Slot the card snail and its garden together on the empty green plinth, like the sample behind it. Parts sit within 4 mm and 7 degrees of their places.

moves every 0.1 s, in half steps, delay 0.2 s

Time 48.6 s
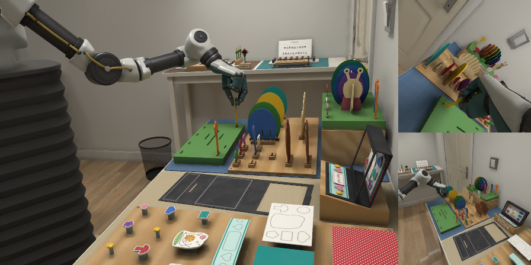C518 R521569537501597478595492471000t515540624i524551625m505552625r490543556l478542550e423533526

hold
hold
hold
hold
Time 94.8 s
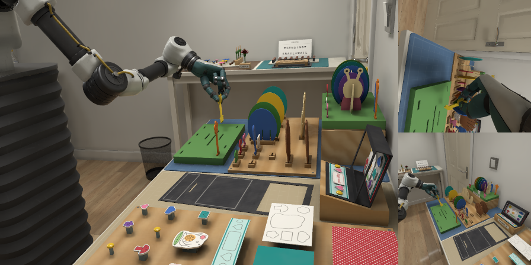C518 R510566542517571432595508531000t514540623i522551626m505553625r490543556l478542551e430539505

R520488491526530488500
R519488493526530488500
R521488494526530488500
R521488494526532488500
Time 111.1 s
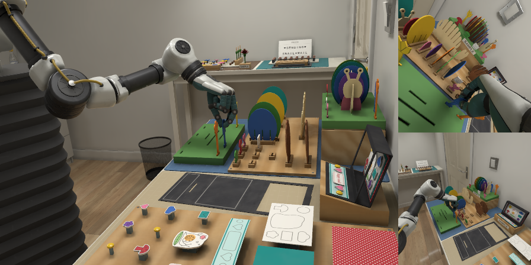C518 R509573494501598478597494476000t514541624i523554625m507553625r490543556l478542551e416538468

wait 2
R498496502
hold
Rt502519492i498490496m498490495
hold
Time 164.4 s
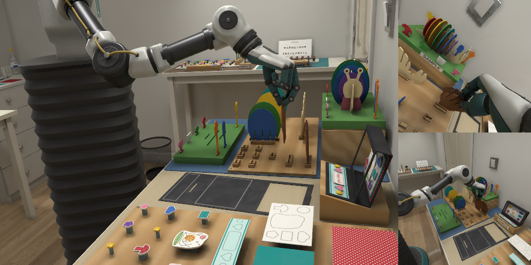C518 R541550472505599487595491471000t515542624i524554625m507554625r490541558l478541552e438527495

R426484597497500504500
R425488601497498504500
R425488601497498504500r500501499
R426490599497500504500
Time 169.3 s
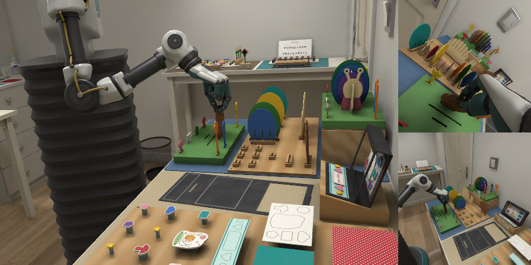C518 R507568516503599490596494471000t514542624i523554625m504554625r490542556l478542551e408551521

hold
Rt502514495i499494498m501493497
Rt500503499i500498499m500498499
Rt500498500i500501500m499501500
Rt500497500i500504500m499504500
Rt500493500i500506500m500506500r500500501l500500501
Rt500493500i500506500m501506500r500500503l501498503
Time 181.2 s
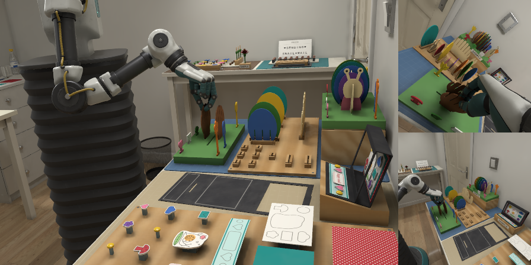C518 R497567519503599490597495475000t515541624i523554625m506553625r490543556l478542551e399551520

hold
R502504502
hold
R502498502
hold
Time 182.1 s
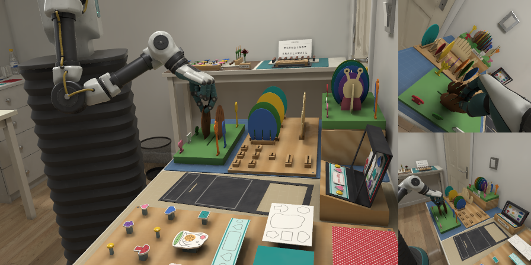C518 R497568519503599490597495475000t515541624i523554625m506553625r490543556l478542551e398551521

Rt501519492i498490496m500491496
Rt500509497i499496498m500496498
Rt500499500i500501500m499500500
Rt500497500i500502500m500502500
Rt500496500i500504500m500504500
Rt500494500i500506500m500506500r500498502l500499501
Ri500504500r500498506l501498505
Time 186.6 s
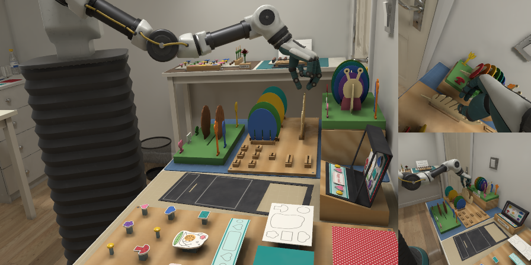C518 R571557523501600500595499470012t515533624i523560625m506561625r490540566l479539560e469521540

R498526502500500502500
R498534502
R498528502
R498516502
hold
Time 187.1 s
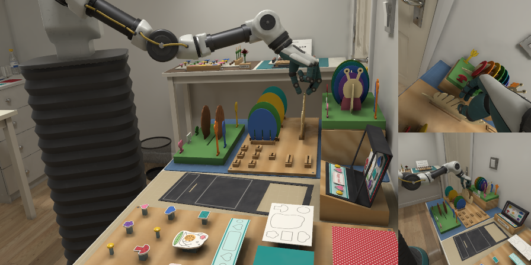C518 R571562522499600500595500470012t515533624i523560625m506561625r490540566l479539560e469521540

hold
hold
Rt500505500i500497501m500495500
hold
Rt500505500i500495500m500495500
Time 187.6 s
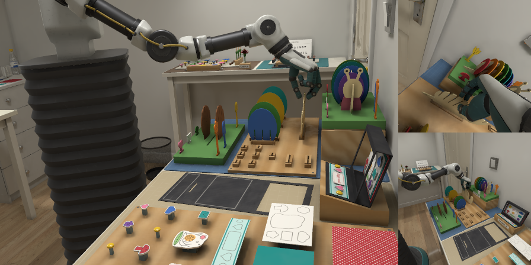C518 R571564522500600500595500470011t515534625i523560625m506559625r490540566l479539560e468521540

Rt500505500i500493500m500495500
Rt500505500i500494500m500495500
Rt501503499i500498499m500498499
Rt502512495i499495497m500496497r500500498l500501498
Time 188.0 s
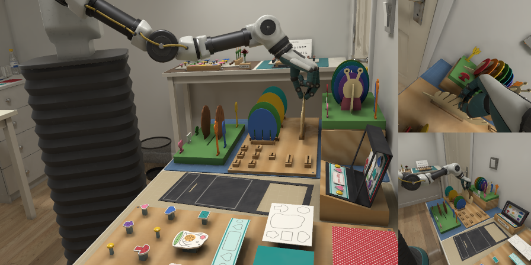C518 R571564522500600500595500470000t515539625i524554627m506554626r490540566l479539560e468521540

Rt502521491i498492496m499492495r500500497l500500497
Rt502522490i497490495m499490494r500500497l501500497
Ri497489495m499489494r500500497l501500497
Rr500500497
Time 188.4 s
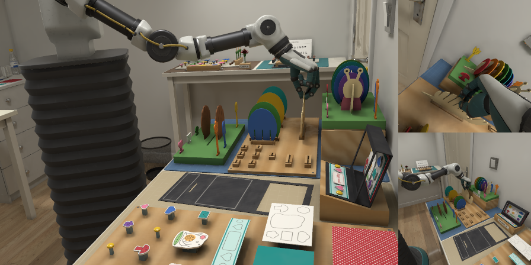C518 R571564522500600500595500470000t515541624i524553625m506553625r490540563l479539557e468521540

Rr500500497l500500498
Rt503521491r500500497l500500498
R498490502
R498468502r500501498l500501498
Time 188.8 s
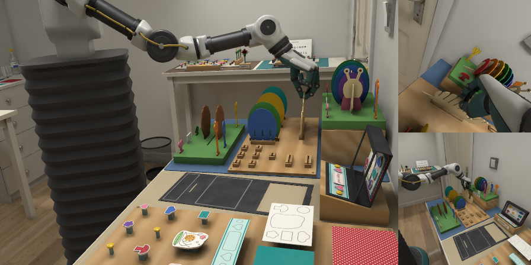C518 R571564522500600500595500470000t515541624i524553625m506553625r490540559l479539554e468521540

R498438502
R498408502
R493390503r500501499l500501499
R484380501
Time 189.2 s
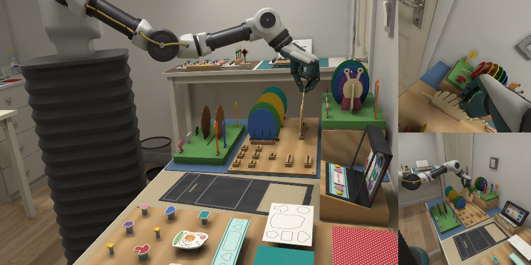C518 R571555523500600500595500470000t515541624i524553625m506553625r490541558l479540552e469520540

R467386500498500500500
R440404497r499501499l500501499
R411428496498500498500
R389456495498500498500
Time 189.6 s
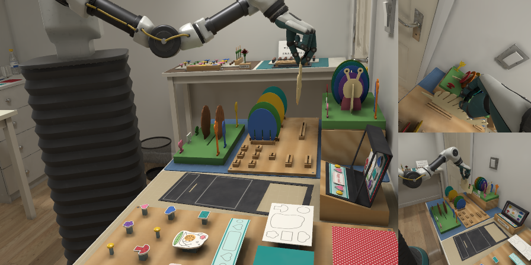C518 R566534522501600499595499470000t515541624i524553625m506553625r490542557l478541551e470519539

R381474493496498497500
R377486493
R377488495496500499500
R377490495498500500500
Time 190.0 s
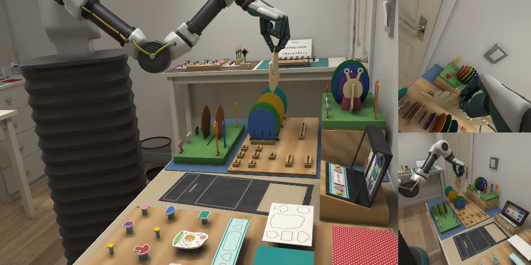C518 R545528521503600497596496471000t515541624i524553625m506553625r490542556l478542551e459531533

R377490495498500500500
R377494495498500500500
R379502495496500499500
R391528495
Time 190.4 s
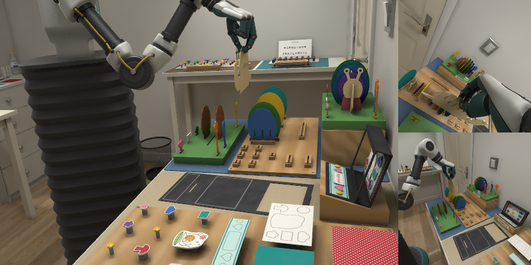C518 R521526519505600495595494470000t515541624i524553625m506553625r490542556l478542551e445540524

R407556496498500500500
R435586499
R463604502
R487606504
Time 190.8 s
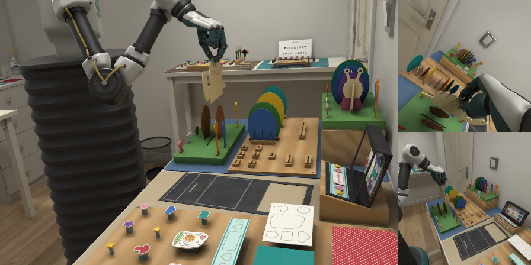C518 R503536518506600494595492471000t515541624i524553625m506553625r490542556l478542551e423545513

R497598504
R501574504
R502554502
R502528502
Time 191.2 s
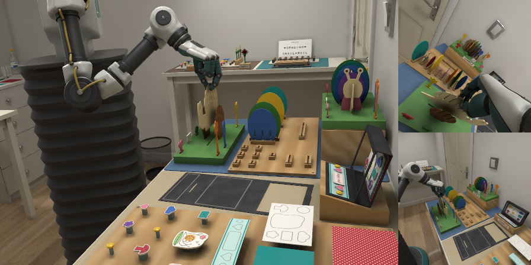C518 R501555518505600494595493471000t515541624i524553625m506553625r490542556l478542551e408549516

R500512502
R499502504
hold
hold
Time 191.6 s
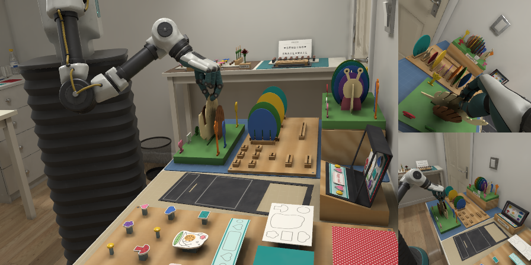C518 R502559518506600494595493471000t515541624i524553625m506553625r490542556l478542551e406550517

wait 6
R504498503
hold
hold
hold
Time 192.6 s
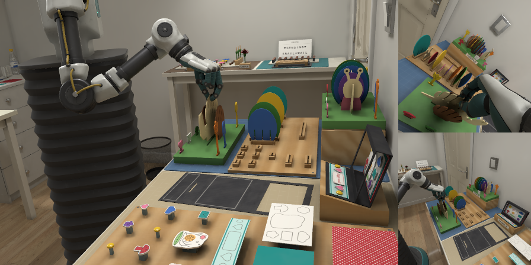C518 R502559518506600494595493471000t515541624i524553625m506553625r490542556l478542551e406550518

hold
R499500504498500500500
R501502504496500501500
R501504504
R501506504
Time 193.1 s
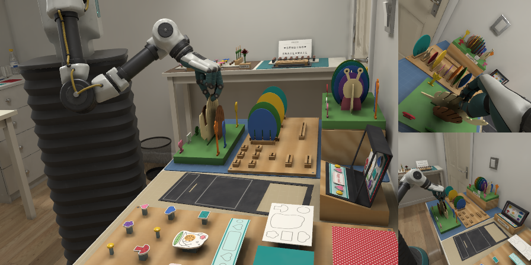C518 R502559518505600493595493471000t515541624i524553625m506553625r490542556l478542551e406550519

R500508502
R500508502
R500506502
R500508502
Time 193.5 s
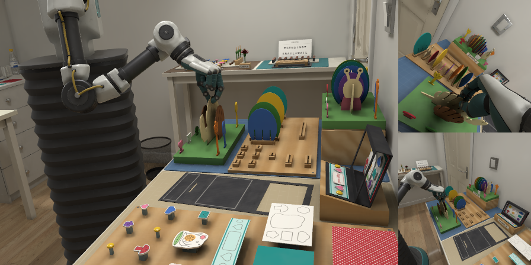C518 R502561519505600492595493471000t515541624i524553625m506553625r490542556l478542551e406551520

R500508500502500500500t502521491i498490496r500501500
R498508498506500499500
R499506496506500499500
R499506496506498499500
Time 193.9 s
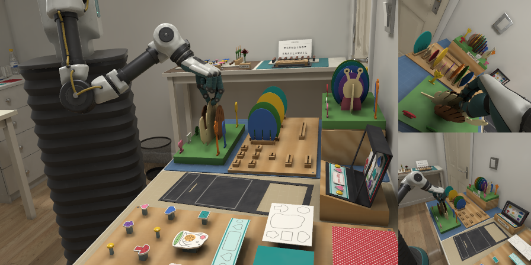C518 R502563518505600493595493471000t515541624i524553625m506553625r490543556l478542551e405550518

R498508498
R498512498502500500500
R500498502
hold
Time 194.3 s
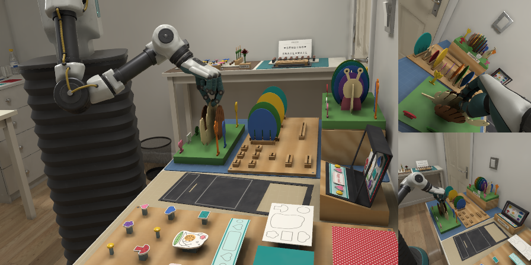C518 R502564518506600496595493471000t515541624i524553625m506553625r490543556l478542551e403548514

R501488504
hold
hold
hold
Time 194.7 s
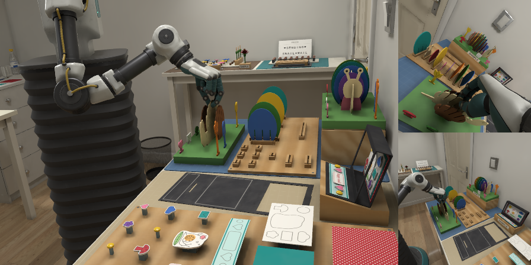C518 R502563517506600497595494471000t515541624i524553625m506553625r490543556l478542551e403549514

R500496502t502525489i496488495m499487493
Rt504533482i495484492m499483490
Rt505534481i496483492m500482489
Ri499482492
Rm500482489
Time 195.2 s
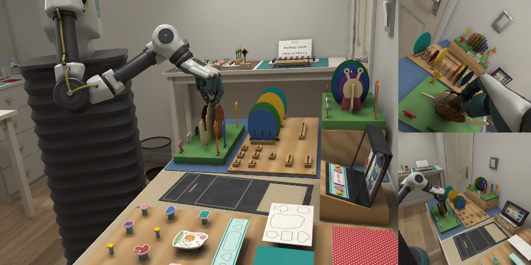C518 R502563518506600497595493471000t514542624i518553625m505553625r490543556l478542551e403548514

Rt505533482i502482492
hold
R500496502
R498496502502502498500t503534481i494485492
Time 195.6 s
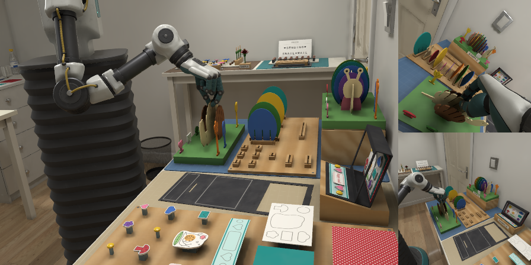C518 R502563517506600497595493471000t515542624i524553625m505553625r490543556l478542551e403548514

R498500502
R498504502
R500510502
R500512502
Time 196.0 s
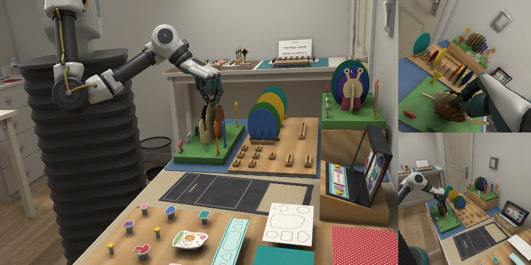C518 R502563517507600498595493470000t514542624i522553625m505553625r490543556l478542551e402548513

R500512502
hold
hold
hold
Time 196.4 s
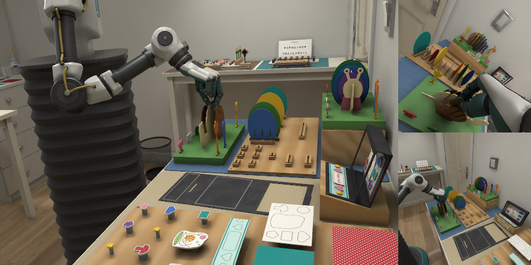C518 R502565517507600498595493470000t514542623i522553625m505553625r490543556l478542551e402548513

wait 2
Rt496493501i500505500m500504500
Rt495489501i500507501m501507500
Rt495485501i500507500m501508500
Rt498492500i500503500m500504500
Rt500501500i500498500m500499501
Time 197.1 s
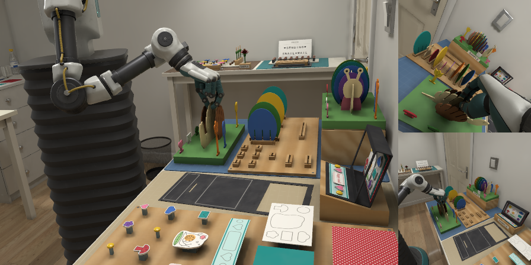C518 R501565517507600498595493470008t510535624i522558625m506558624r490543556l478542551e401548513

Rt502505500i500496500m499494501
Rt504510500m499492500
Rt503508500
Rt500502500i500499500m500497500
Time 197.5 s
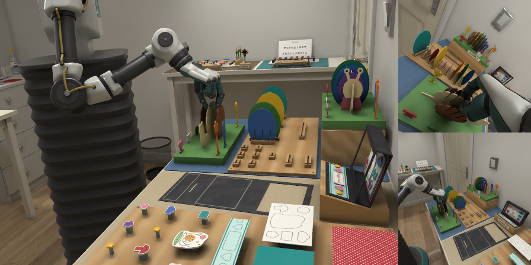C518 R501565517507600498595493470005t511536624i522557625m505555625r490543556l478542551e401548513

R502498502t499499499m501499499
Rt499497499m501500498
Rt499495499m502504499
Rt500498498m501505499
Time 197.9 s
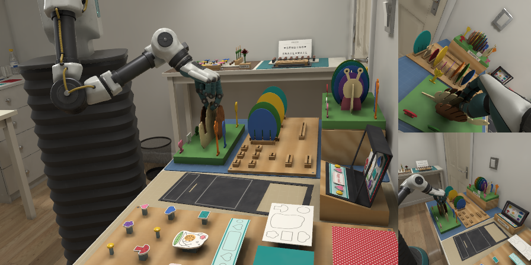C518 R501565517507600498595493470002t512538624i522556625m506554625r490543556l478542551e401548513

R500486502t499501500m501505500
R500470502m499503501
R500470502m498500501
Ri500501500m498498501
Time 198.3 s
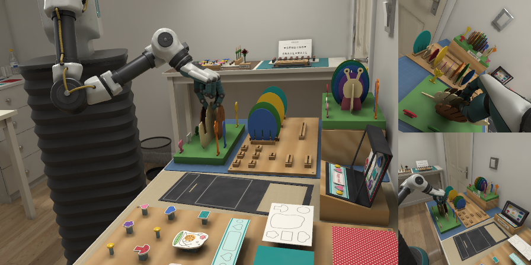C518 R501564517507600498595493470006t511536623i522556625m507559624r490543556l478542551e402548512

hold
Ri499501500
Rt501500500m499499500 B499497493
B496491477
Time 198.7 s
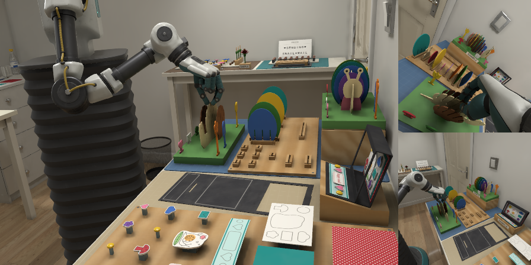C518 R501561517507600498595493470005t510537624i522557625m505557625r490543556l478542551e403548512

B494485460
B492482452
B493483455
B495488470
